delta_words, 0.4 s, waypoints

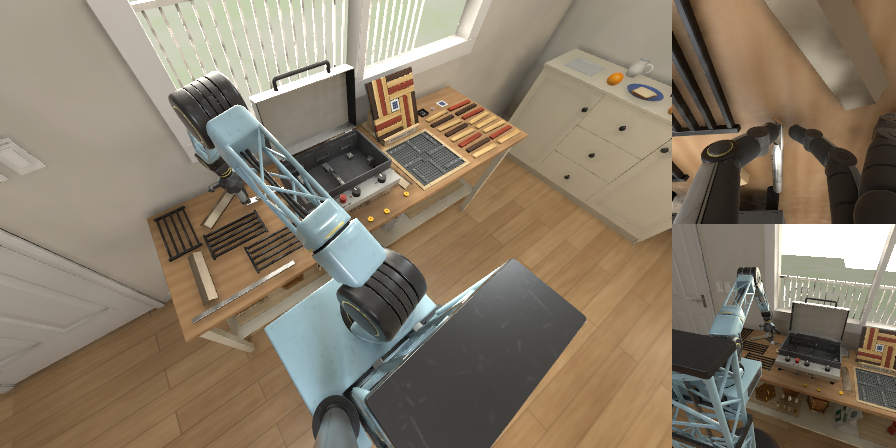R -419 921 724, 15 99 8, -44 -1 90, 12, tips 0 -19 176, 30 122 160, 0 16 178, -30 125 157. Base. Camera 955, 0 85 53, 100 0 0

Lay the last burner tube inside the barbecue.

R up 44 tipaway 0 close 1t500500500i500502498m500499500r500500500 B500500500
